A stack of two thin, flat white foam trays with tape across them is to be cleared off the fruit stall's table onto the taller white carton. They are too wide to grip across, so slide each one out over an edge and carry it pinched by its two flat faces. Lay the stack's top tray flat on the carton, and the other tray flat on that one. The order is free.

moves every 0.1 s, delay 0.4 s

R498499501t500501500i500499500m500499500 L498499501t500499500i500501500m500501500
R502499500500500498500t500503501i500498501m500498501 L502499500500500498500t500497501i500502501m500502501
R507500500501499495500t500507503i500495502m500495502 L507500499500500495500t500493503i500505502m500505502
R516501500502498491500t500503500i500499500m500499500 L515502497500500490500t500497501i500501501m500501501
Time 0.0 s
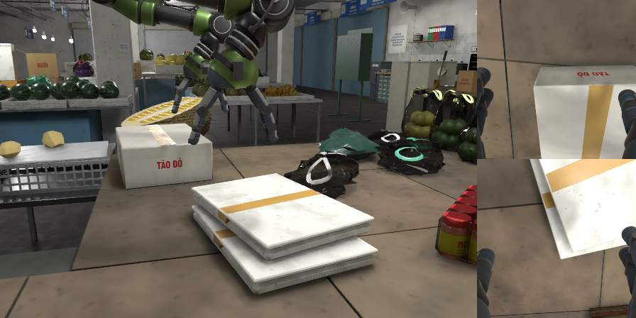C514 R497533425500600500597500524126t500425646i512574647m488574647e432449432 L471533532500600500403500476126t500575645i512426647m488426647e406449539

R524503499503496486500t500510503i500492502m500492502 L522504495500500485500t500489503i500509502m500509502
R529501499507495484500t500499498i500499499m500499499 L525504490500502481500t500500498i500501499m500501499
R530498498510494483500t500500498i500498498m500498498 L524502484500505479500t500500498i500502499m500502499
R529494497513493483500t500499497i500500498m500500498 L519498478500508479500t500502497i500500498m500500498
R527492495515492484500t500502499i500498499m500498499 L516495475500509478500t500497499i500503499m500503499
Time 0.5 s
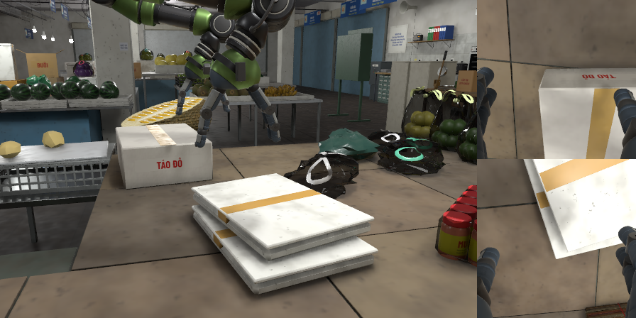C514 R503534425509600502596491526121t500431647i512569648m488569648e432449432 L476534531509600500403509476122t500569648i512430648m488430648e405450539

R525489494515492484500t500504500i500496500m500496500 L513492473500510479500i500504499m500504499
R525487492514492483500t500506500i500494500m500494500 L511490473501511479500t500495500i500504500m500504500
R525485491513492482500i500495500m500495500 L510486473501511479500t500492500i500507500m500507500
R525483489512492481500t500505500i500495500m500495500 L507484473501511479500t500491501i500506501m500506501
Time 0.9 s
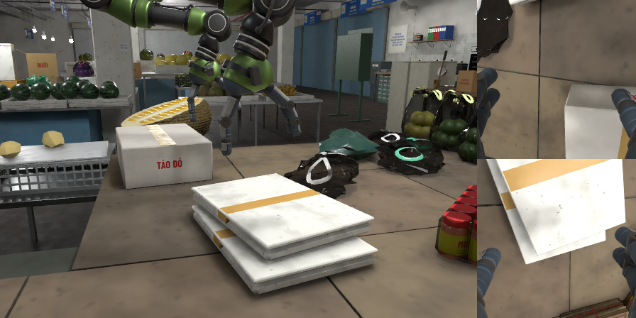C514 R512533425525596515591472530117t500432646i512567647m488567647e432449428 L483535526530595499406529482118t500568646i512433647m488433647e398455536

R525479486510492481500t500510500i500489500m500489500 L505480473500511479500t500498500i500503500m500503500
R524477484509492480500t500508501i500494501m500494501 L503478473500512479500t500496500i500509500m500509500
R523474482508493479500t500503500i500498500m500498500 L500474472500512479500t500490499i500510499m500510499
R521473479506493479500t500505500i500495500m500495500 L498471473500511479500i500510499m500510499
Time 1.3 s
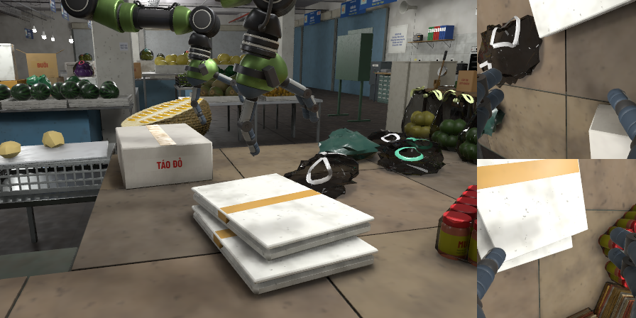C514 R522529422540585534580450532105t500438646i512561647m488561647e431449423 L488531516552585495415552494104t500560646i512439647m488439647e388461534

R520472478505494479500t500510499i500490499m500490499 L496469473500511480500t500489500i500511500m500511500
R518473478504495480500t500511500i500489500m500489500 L495470475500510481500t500495500i500505500m500505500
R514477481503496483500t500501500i500499500m500499500 L495474480500509484500t500487499i500511500m500511500
R510482486502497487500t500510499i500492500m500492500 L496481486500507488500t500499500i500501500m500501500
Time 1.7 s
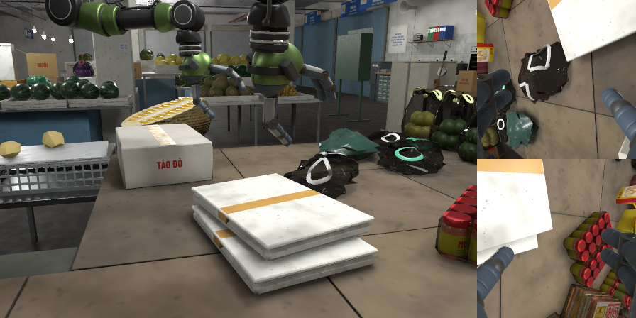C514 R531521417555569547563429532092t500446646i512554647m488554647e430449418 L490523506570570487430571505086t500552646i512449647m488449647e378466533

R505489492501498492500t500504500i500496500m500496500 L497488492500504492500t500488498i500510499m500510499
R502494497 Lt500502500i500501500m500501500
Rt500508499i500493499m500493499 Li500500501m500500501
Rt500499500i500499500m500499500 L499498500i500497501m500497501
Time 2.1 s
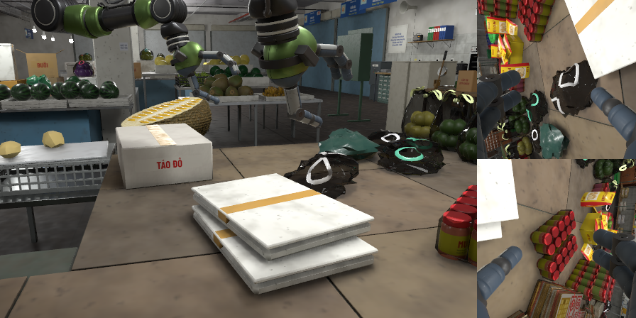C514 R538513410565554554544416531075t500454646i512546647m488546647e429448413 L489513498581554478447584513065t500541645i512459646m488459646e370468533

Rt500498500 Li500498500m500498500
hold
hold
hold
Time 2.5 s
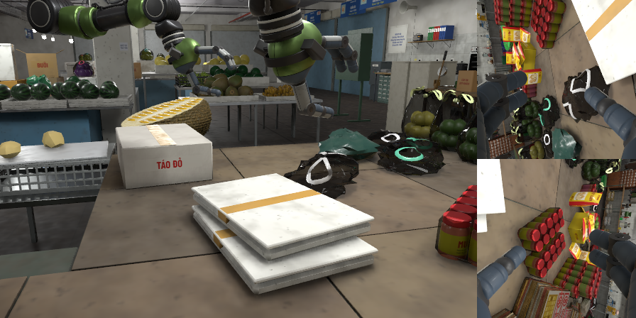C514 R539511408567550555539413531059t500463645i512538646m488538646e429448412 L489511496583550476452587514064t500541645i512460647m488460647e368469534

R498498502
R497497502 L498499502
hold
hold
hold
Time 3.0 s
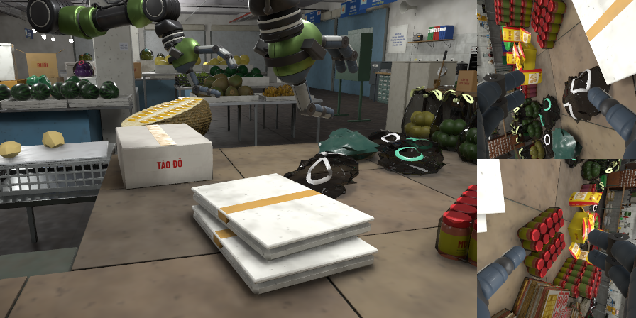C514 R539511408567550555539413531065t500459645i512540647m488540647e429448413 L489511496583550476452587514065t500542645i512459647m488459647e369469533

hold
R498500501 L499500500
R499503501e502503500 L499504500e502504499
R499509501e502509500 L499509501e502510500
R499515501e502516500 L498516501e502517500
R498521501e502521500 L499522501e502522500
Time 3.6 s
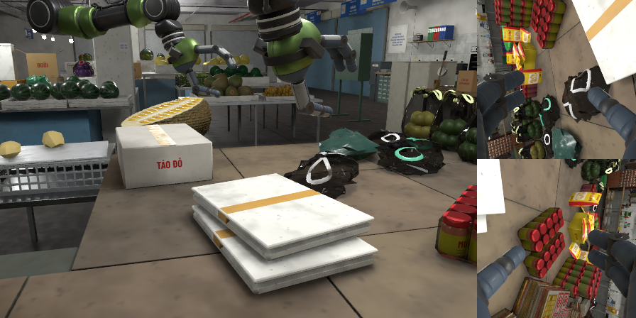C514 R539510408567550555539413531065t500459645i512540647m488540647e428449413 L489511496583550476452587514065t500542645i512459647m488459647e368469534

R498527501e502523499 L499528501e502525500
R498531501e503523499 L499531501e502526500
R499529501e503523499 L498529501e502526500
R499526501e503524499 L498527501e502526500
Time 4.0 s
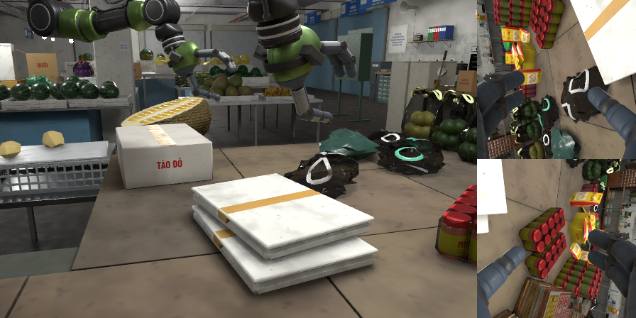C514 R539516409567550555539413531065t500459645i512540647m488540647e429454413 L489516496583550476452587514065t500542645i512459647m488459647e368474534

R499525501e502525500 L498526500e502526500
R498525501e502525500 L499526500e502526499
R498526501e502525500 L499526500e502526499
R498524501e502525500 L499525501e502526500
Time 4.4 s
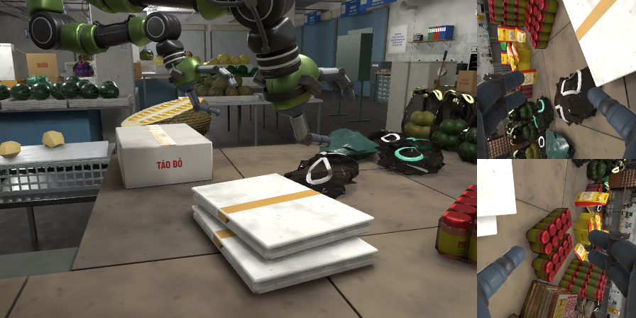C514 R539525409567550555539413531065t500459645i512540647m488540647e429462413 L489525496583550476452587514065t500542645i512459647m488459647e368483534

R499525501e502525500 L499525501e502526500
R499524501e502525500 L499525501e502526500
R499525501e502525499 L499526501e502526500
R498524500e502525500 L499525501e502526500
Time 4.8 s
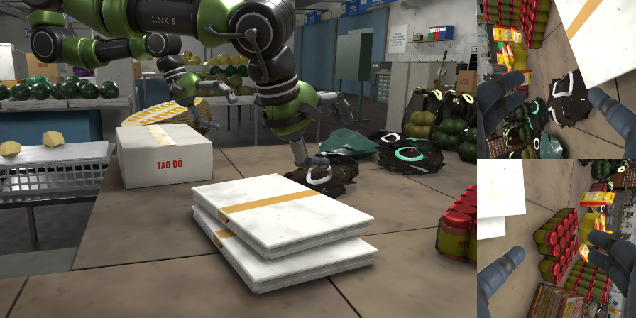C514 R539534409567550555539413531065t500459645i512540647m488540647e429471413 L489534496583550476452587514065t500542645i512459647m488459647e368492534

R498524500e501525500 L499525501e502526500
R498524500e501525500 L499525501e502526500
R499526501e502525500 L498526500e502526500
R499526501e502525500 L498526500e502526500
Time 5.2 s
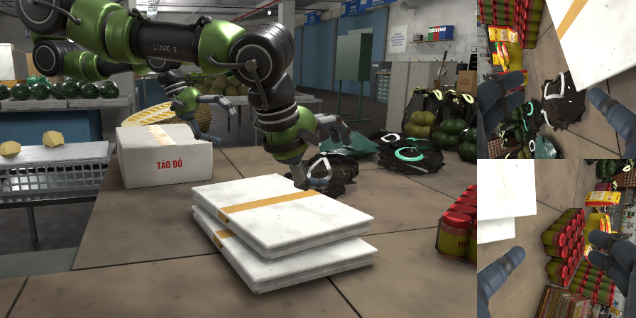C514 R539544409567550555539413531065t500459645i512540647m488540647e429481413 L489545496583550476452587514065t500542645i512459647m488459647e368501534

R499526501e502525500 L499526500e502526500
R499522501e501526500 L499523501e502526500
R499517501e500526500 L499518501e502525500
R498511501e500518500 L499511501e502518500
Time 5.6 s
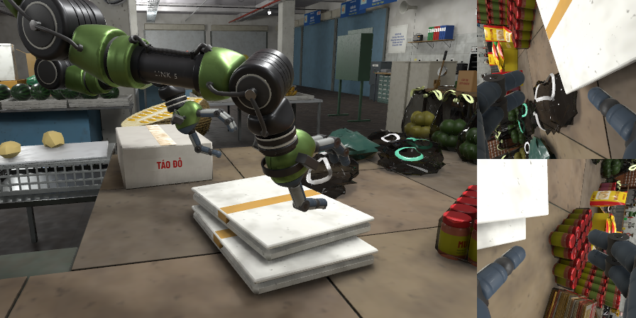C514 R539553409567550555539413531065t500459645i512540647m488540647e429490413 L489553496583550476452587514065t500542645i512459647m488459647e368510534

hold
hold
R499499500
hold
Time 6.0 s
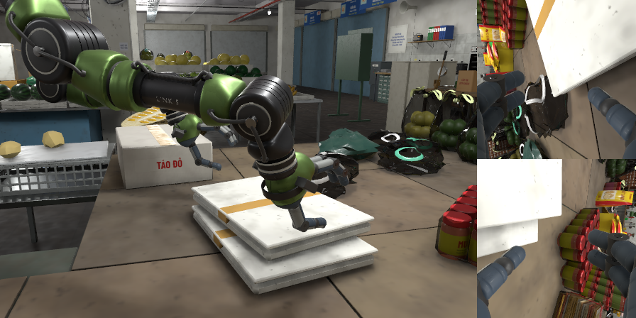C514 R539560409567550555539413531065t500459645i512540647m488540647e428499413 L489560496583550476452587514065t500542645i512459647m488459647e368519534

hold
hold
R498506501 L499507500
R498514502 L500515499
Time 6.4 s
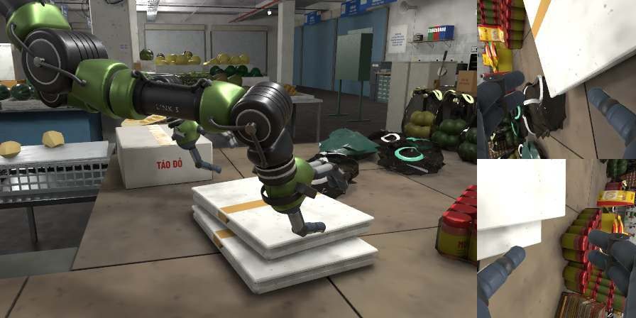C514 R539561409567550555539413531065t500459645i512540647m488540647e428499413 L489561496583550476452587514065t500542645i512459647m488459647e368519534

R498522502499500499500 L501523498499501500500
R498525503 L503526497
R495521507 L504522493
R493513511 L505515490
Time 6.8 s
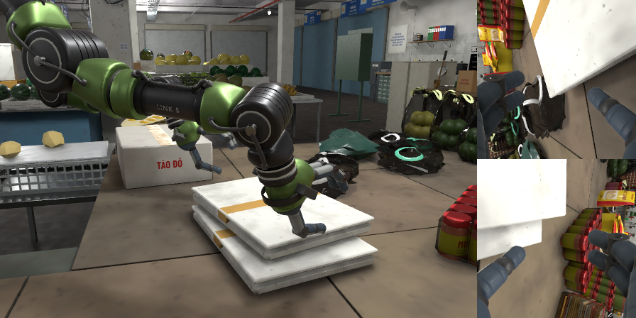C514 R539563409567550555539413531065t500459645i512540647m488540647e429499413 L489563496583550476452587514065t500542645i512459647m488459647e369519533

R491506513 L506507487
R491501512500501500500 L505502487
R486500502 L499500485500501500500
R481499490500502500500 L492499482500502500500
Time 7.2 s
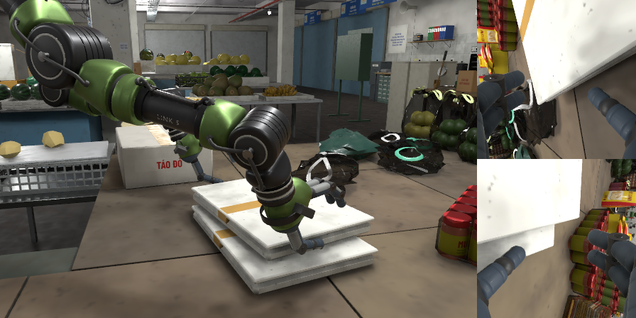C514 R538571410567550554539413532065t500459645i512540647m488540647e430498413 L491571494583550475452587514065t500542645i512459647m488459647e371518532

R473500479501503501500 L486498475500503500500t500499501
R467500472501504501500 L482499470499504500500
R464501468502504501500t500502500 L480499467498504499500
R463501468502504501500 L479499467498504499500t500498501
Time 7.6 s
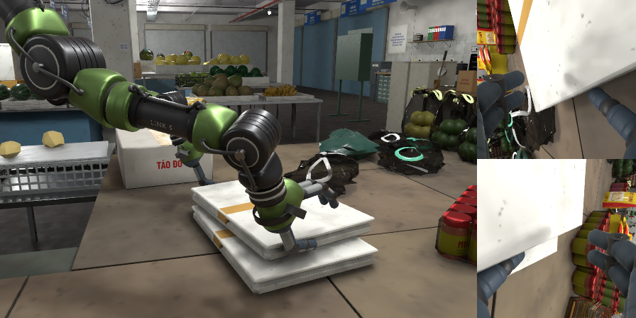C514 R534571411569550553538413532066t500457645i512540647m488540647e425503415 L491572489583550475452586515066t500543645i512459647m488459647e373518531

R468501473502504501500 L481499470498504499500t500498500
R474501478 L485499476498504499500t500498500
R486501482501502501500t500503500 L489500491t500497500
R498503484 L493503504
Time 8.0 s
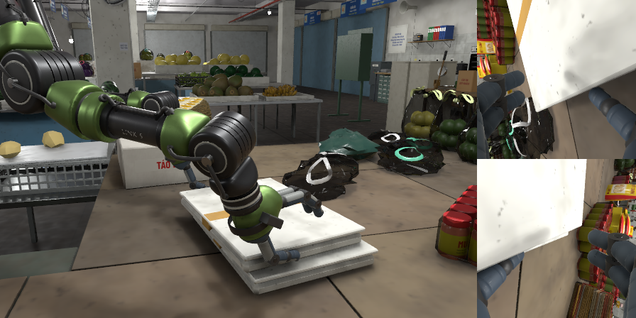C514 R524571399571550550540413530066t500457645i512540647m488540647e415509413 L485572480581551472452586518066t500543646i512459647m488459647e370518529

R509511490 L500511513
R515517496501501500500t500499500 L507519514t500499500
R514521505 L513521508t500501500
R510519511 L514519502
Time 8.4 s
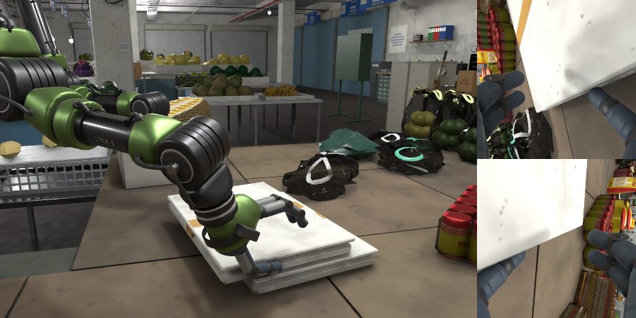C514 R518572392572550548541414529064t500459645i512540647m488540647e412510411 L480572475580551469453586519065t500541646i512459647m488459647e367519529

R502512514 L511512495
R495505515 L506505490
R482500511 L497500493500502500500
R470498505 L486499498500504500500
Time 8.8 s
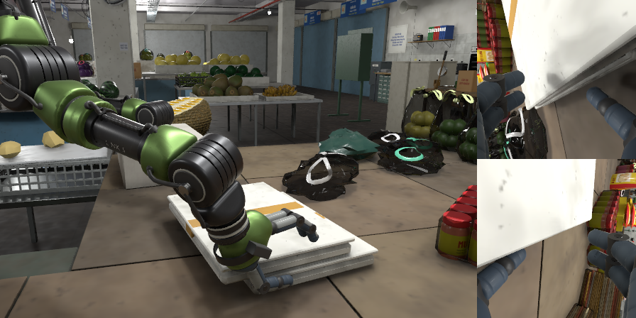C514 R524579392572550548541413528064t500459645i512540647m488540647e419505408 L485579478581550468453587518065t500541646i512459647m488459647e370518529

R453500504 L476499502499506500500
R441500504501499501500 L468499504499508500500
R433500504t500502500 L464499505498509499500
R430500504 L462499505498510499500
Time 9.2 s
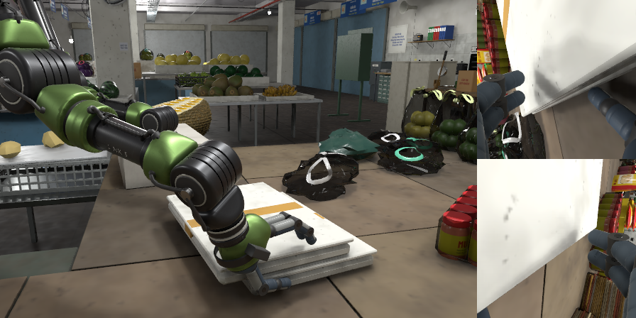C514 R518580394572550547541413529066t500457645i512540647m488540647e414509411 L483580477579551467453586520066t500542645i512459647m488459647e371518528

R430500504t500503500 L462499504498510499500
R430501505 L462499504498510499500t500498500
R431501505502499500500t500504500 L463499504498509499500
R430501506 L463499503498509499500
